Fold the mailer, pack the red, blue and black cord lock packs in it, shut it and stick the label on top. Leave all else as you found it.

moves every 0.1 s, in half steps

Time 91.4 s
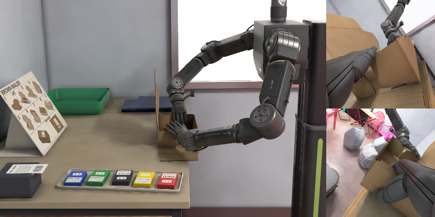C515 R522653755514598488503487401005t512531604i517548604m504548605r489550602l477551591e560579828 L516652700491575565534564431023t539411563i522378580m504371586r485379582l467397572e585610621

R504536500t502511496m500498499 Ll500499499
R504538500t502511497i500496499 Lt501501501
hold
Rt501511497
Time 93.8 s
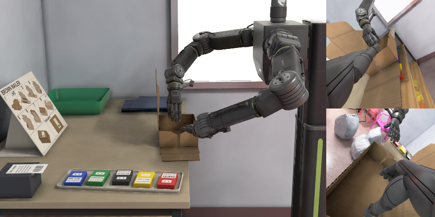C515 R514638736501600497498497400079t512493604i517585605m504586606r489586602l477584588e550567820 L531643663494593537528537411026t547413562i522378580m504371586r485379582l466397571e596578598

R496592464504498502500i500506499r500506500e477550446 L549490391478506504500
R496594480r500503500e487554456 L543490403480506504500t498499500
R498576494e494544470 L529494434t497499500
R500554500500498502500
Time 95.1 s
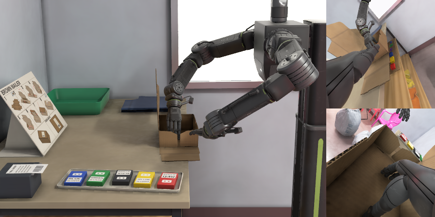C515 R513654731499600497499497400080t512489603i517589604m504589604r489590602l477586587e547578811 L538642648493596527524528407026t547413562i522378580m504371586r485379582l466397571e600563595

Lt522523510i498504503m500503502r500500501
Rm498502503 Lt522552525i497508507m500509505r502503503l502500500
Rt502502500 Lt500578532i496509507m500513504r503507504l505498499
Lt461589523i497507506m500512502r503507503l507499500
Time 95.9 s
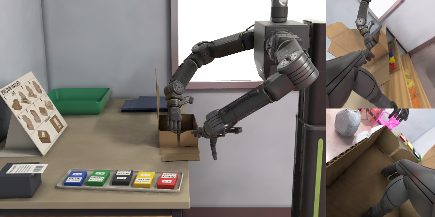C515 R513654732499600496500496400080t512489603i517589604m504590606r489590602l477587586e547578812 L538642648493596527524528407081t516530591i518389590m504389591r489389587l474394569e600563595

Rt502503501i500499500m499500500 Lt496501498i500503502m500502501r500501501l501501501
Rt501509502i500495501m499497500 L496524490498500500500t498496503i500506505m500506504r500505504l502504505
Rt501515503i500492502m500494500 L490556478496498500500i500506505
Rt501516504m499495501 L486584468494498500500t500496503i500505504m500505504r500505504
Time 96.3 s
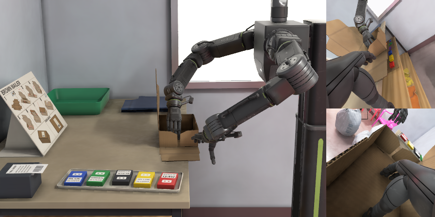C515 R513654731499600498500498400080t512489603i517584605m504589604r489590602l477587586e547578811 L537647645493596526525527407081t513528592i518395594m504394594r489393591l475398573e600566595

Rt501512504i500498501m499496502 L484596466494498498500t500498502m500503503r500504503l501503503
Rt501511503m499497502 L488602478
Rt501507502i500501500m499498502 L494606494t500498501e486582528
Rt500505502i500502500m499499502 L498594514t500499500i500502501m500501500
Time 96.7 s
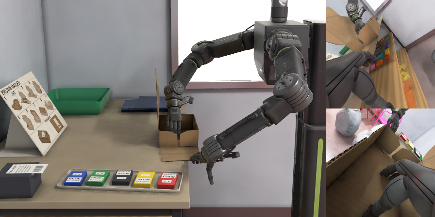C515 R513654731499600498499498400080t512490603i517585606m504589604r489590602l477587586e547578811 L536665642494597524525525407081t513525594i518397596m504396597r489396593l476400576e598581599

Rt501504501i500502499 L498574530t500502498i500501500
Rt501503501i500502499 L497546544t500500501i500501500
Rt501502501i500503499 L497522556t500495503i500504502m500502501r500501501l500501501
Ri500504499 L497488548500500502500t500499501i500500501m500501501
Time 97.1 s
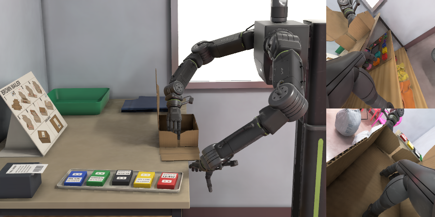C515 R513654731499600497499497400080t512490603i517584606m504589604r489590602l477587586e547578811 L535673649494597524525525406081t513523595i518400597m504398597r489397594l476401576e596589603

Rt501502501 L500458530504500502500t500497501i500500501r500503502l500502502
Rt501502501i500504499 L498436516510500502500t500488506i500506503m500504502
Rm499500501 L498426514514500504500t501474509i500515505m500509503r500504503l500503503
Rt501501500 L498424518514500504500t502469509i500518506m500511504
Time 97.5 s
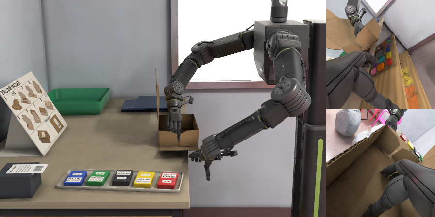C515 R513655731499600497499497400080t512489603i517587605m504589604r489590602l477587586e547578811 L535662653492595529525530408081t513507603i517409601m504405600r490400596l476403579e597584600

L498426524512500502500t502472505i500515504m500509503r500504503l500504503
L498426530508500502500t499521493i500491498m500496501r500503502l500503503
L498426536t499524494i500490498m499495501r500504502l500503502
L497428542502500500500t501521495m499494501
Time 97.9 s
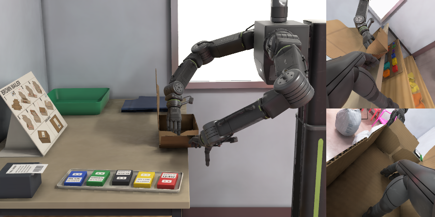C515 R513655731499600497499497400080t512488603i517587605m504589604r489590602l477587586e547578811 L535649658490594532525534409081t513514601i518407601m503405603r490405599l476407582e598577598

L497430548t501507498i500497499m499498501r500501501
L495434552498500498500t499501500i500501502m500502501r500502502l500502502
L497438558494500498500t499498501i500499499m500503500r500504502l500504503
L495444564492500498500t499489503i500512505m501509502
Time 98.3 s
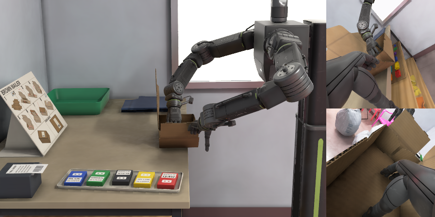C515 R513655731499600497499497400080t512489603i517587605m504589604r489590602l477587586e547578811 L535638667492595530525531408081t513515601i518407602m503408604r490408601l476410585e597572596

L497448568490500498500t500478504i500517505m500512502r500505501l501504503
L495456572490500498500t501467503i500522506m500514502
L497464574490500498500t501459498i499525503m500513501
L498488536498500498500t501476498i499513501m500506500
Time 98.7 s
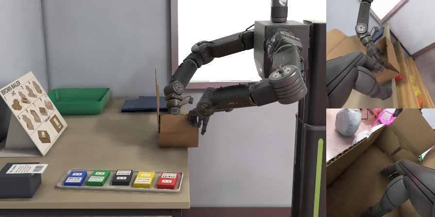C515 R513655731499600498499498400080t512489603i517587605m504589604r489590602l477587586e547578811 L534631678493597524525525407035t514477604i517434609m503424606r490413602l477413586e594574598

L500518478506500500500t500502500i500499499m500500499r500504500l500503502
L505544428510500502500t499529502i501480497m500490499r500501500l500501501
L509556406512500504500t499532501i501482497m500493500r500506501l500503501
L519560402510500504500t499506499i501503498m500511499r500516500l500514504
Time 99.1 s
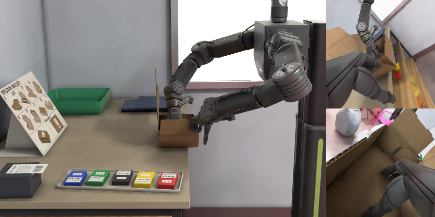C515 R513655731499600498499498400080t512489603i517587605m504589604r489590602l477587586e547578811 L535638668492595530525531408069t513500606i518419606m503418606r490417603l477417589e597572597

L531560406t500502499i500502500m500504500r500502500l500503502
L539560410504500502500t500511497i500490498m500491499r500490499l499491496
L541558413t500516498i500487499m500484500
L517546432502500500500i500490498
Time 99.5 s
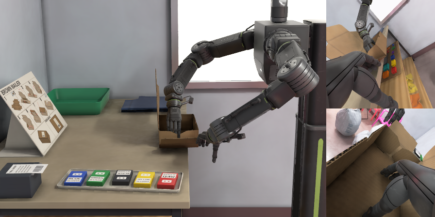C515 R513655731499600498499498400080t512489603i517587605m504589604r489590602l477587586e547578811 L542648652491594533525534409081t513509604i518413605m503413606r490412602l476415587e601568595

L478530464r500497500e492528506
L446516491m500498500l500498499
L430508505m500499500r500500501
L442490521i500499500r500501500
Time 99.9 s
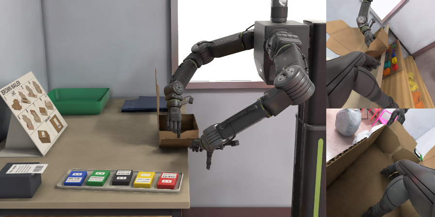C515 R513655731499600498499498400080t512489603i517587605m504589604r489590602l477587586e547578811 L534651649491594534525535410081t513511603i518412605m503411606r490410602l476412586e598574597

L463466540498502500500t500499500i500501500m500501499l500501501
L483442552496504500500t500497501i500502501m500501500r500502500
L491428554494506500500t501500500l500501500
L491428554492508500500t500497501m500503500r500503500l500502501
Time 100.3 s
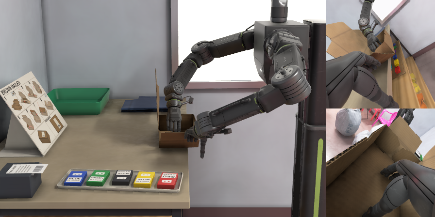C515 R513655731499600498499498400080t512489603i517587605m504589603r489590602l477587586e547578811 L530642657492595531522532408081t513509604i518414605m503412606r490412602l476414587e596574597

L489436556492510498500t500496501i500501500m500501500r500501500l500498499
L487446560492510498500i500503500m500504500r500504500l500499500
L487452562492510498500t500492502i500503501m500501500r500505500l500504502
L489458566492510498500t500479502i500509502m500505500
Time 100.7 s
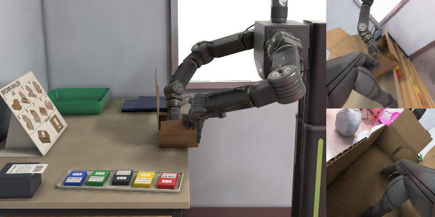C515 R513655731499600498499498400080t512489603i517587605m504589603r489590602l477587586e547578811 L528632667495596526517527405074t513503605i518416606m503416606r490417602l476415588e593574598

L489462568492512498500t501466499i499516502m500508500r500504500l500505503
L489468570494510500500t502465496i499518501m500509500
L489474574494510500500t503465489i500520499m500510500r500502500l501502501e452526523
L491482576494508500500t499517500i501499498m500507500r500510500l501509503e452528525
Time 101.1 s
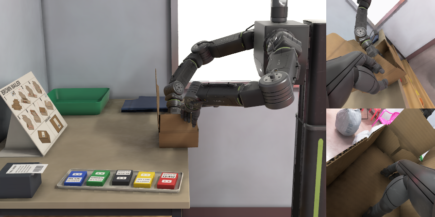C515 R513655731499600498499498400080t512489603i517587605m504589603r489590602l477587586e547578811 L527627679497597523511523403016t515461601i517439607m503427606r490420602l477419590e586579601

L493486578t498532502i501488498m500499500r500504500l500503501
L495496576500504500500t498536503i500482498m500493499r500499500l500499500
L497508576506502500500i500489499m500491499l500497499
L497526570514502502500m500492499l500498499
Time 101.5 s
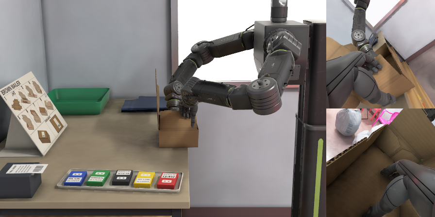C515 R513655731499600498499498400080t512489603i517587605m504589603r489590602l477587586e547578811 L526627692498597523509523403062t513498604i518424605m503423605r490422602l477421590e578584606

L499544564524500502500t500501500i500501500m501496500r500501500l500501500
L499562552530500502500i500498500m500499500
L499572542530500502500m500501500l500501501
L498568530520502502500t500499500
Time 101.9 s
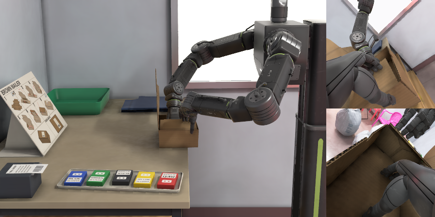C515 R513655731499600498499498400080t512489603i517587605m504589603r489590602l477587586e547578811 L526637701497592539508539408063t513498605i517424605m503421605r490423602l477422590e578594611

L496554520504508500500i501500500l500501501
L496540512488508498500t500498500i500501500m500501501r500502500
L496534508480508496500t500491500i500505500m500503500r500504500l500503501
L498530506476504496500t500489500i500505500m500504500r500506500l500505501
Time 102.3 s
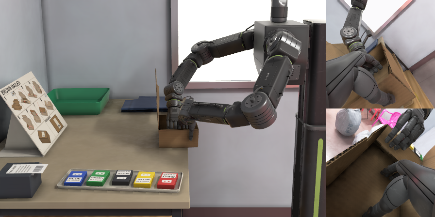C515 R513655731499600498499498400080t512489603i517587605m504589603r489590602l477587586e547578811 L525644703500594534504534406058t513495604i518426605m503424605r490426602l477424591e576599615

L498526502476504496500t500493500i500503500m500502500
L498526500478502498500t500493500i500503500m500502500r500504500l500503500
L498526500482502498500t500492500i500504500m500503500l500502500
L498524498486502498500i500505500m500504500r500501500l500503500
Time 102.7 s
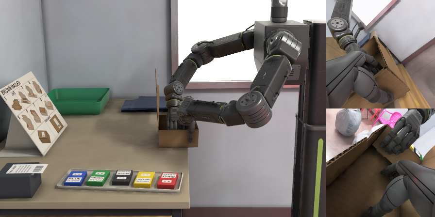C515 R513655731499600498499498400080t512489603i517587605m504589603r489590602l477587586e547578811 L525648702502597523503523403051t513491604i518430605m503427605r490430602l477429592e573598617

L498522496490502498500t500493500i500505500r500501500l500504500
L498520494492502498500t500493500m500503500l500504500
L498518494492502498500t500492499i500505500m500503500
L498514494492502498500t500492499i500505500m500504500r500501500l500502500
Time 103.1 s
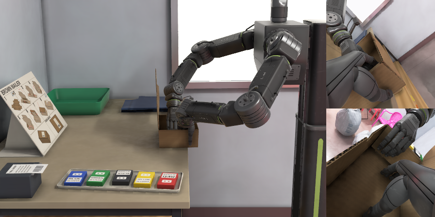C515 R513655731499600498499498400080t512489603i517587605m504589603r489590602l477587586e547578811 L525651701503598518502518402042t513486604i518433605m503431605r490431602l477433592e572599618

L500512492494502498500t501491499i500507500m500504500l500503500
L500508492494502498500t501491499i500508500m500504500r500502500l500503500
L500506490494502498500t500490499i500508499m500504500l500503500
L500504490494502498500t500489498i500509498m500505499l500504500
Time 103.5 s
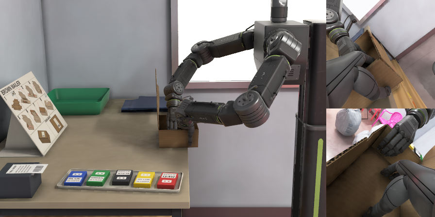C515 R513655731499600498499498400080t512489603i517587605m504589603r489590602l477587586e547578811 L525652700505599514501514401030t513479604i518438605m504436605r490432602l477437592e571598619

L500502490494502498500t500489498i500509498m500505499r500502500l500504500
L498500490494502498500t501490498i499509499m500505500l500504500
L498498490494502498500t501490498i499511498m500505500r500502499
L498498490t501489497i499514497m500506499r500503499l500502500
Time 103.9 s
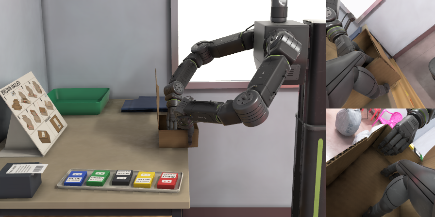C515 R513655731499600498499498400080t512489603i517588605m504590604r489590602l477587586e547578811 L525652698506599511500511401023t513474603i517439605m503438605r490435602l476441592e570598619

Lt501488496i500516496m500508498l501503500
Lt501488496i500517496l501502500
Lt501487496m500509498r500502500
Lt501486495i499518495
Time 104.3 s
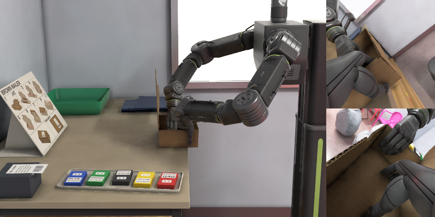C515 R513655732499600498499498400080t512489603i517588605m504590604r489590602l477587586e547578811 L525652698506599511500511401022t513473603i518439605m503439605r490437601l477441592e570597619

Lt501485495m500509497r500502500
Lt501484494i499519495r500502500l500502500
Lt502483494r500502500
Lt502482493i500520494m501510497r500502500
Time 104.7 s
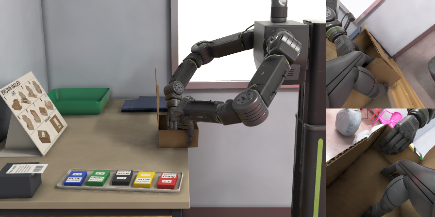C515 R513655731499600498499498400080t512489603i517588605m504590604r489590602l477587586e547578811 L525652698506599511500511401021t513473603i517440605m503439605r490439602l476442592e570597618

L498496494502500500500t502481493r500503500l500503499
L498492492t502480492i500521493
L500486494504498500500t502478491i500522493m500511497r500503500
L500482496506498500500t502477490m500510497r500503500l500502500
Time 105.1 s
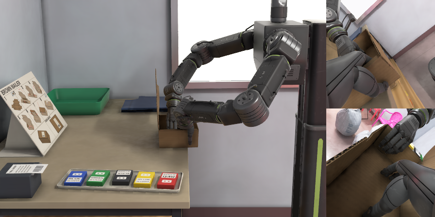C515 R513655731499600498500498400080t513489603i517588605m504589603r489590602l477587586e547578811 L525651697506599512500512401010t513470603i518447604m504446604r490442601l476445591e571597618

L500482498t503477489i499519493m500509497e500488492
Lt503476488i498513495r500503500l501501500
Lt504475487i498515494m500505499r500503499l501501500
Lt504473486i499516493m500506499r500503499
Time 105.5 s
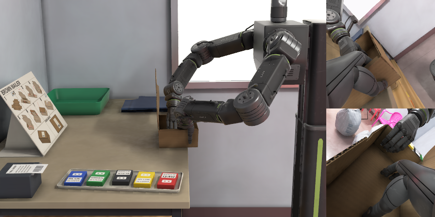C515 R513655731499600498499498400080t513489603i517587605m504589603r489590602l477587586e547578811 L525650697506599514501514401004t512467603i517451604m503450604r490446601l477446591e571596617

Lt505472485i500518492m500507498r500503499
Lt505470483i500519491m500508497r500502500l500501500
Lt505469482i500520490m501509496r500502500
Lt506468481i501521490m501509496l500501500
L498500504498502496500t505470483i500519492r500502500l500501500
